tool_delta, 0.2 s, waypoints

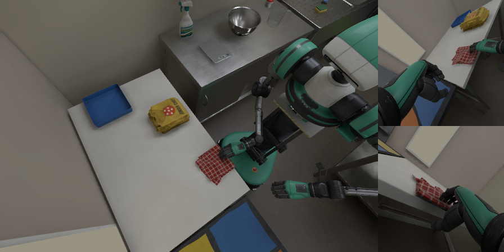R 282 1101 319, -60 77 -21, -72 -64 -27, 65, tips 15 7 124, 21 86 125, 4 87 125, -12 87 122, -27 87 110. L 475 906 116, -25 97 2, 96 25 -10, 29, tips 15 -25 124, 21 -68 126, 4 -69 125, -13 -69 122, -27 -70 109. Base. Camera 1916, 5 90 43, 100 -5 0

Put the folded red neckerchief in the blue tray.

R499496498500501501499t500500500i500500500m500501500r500499500l500502499 L500500500500500500501t500501500i500500500m500500500r500501500l500500500 B500500500
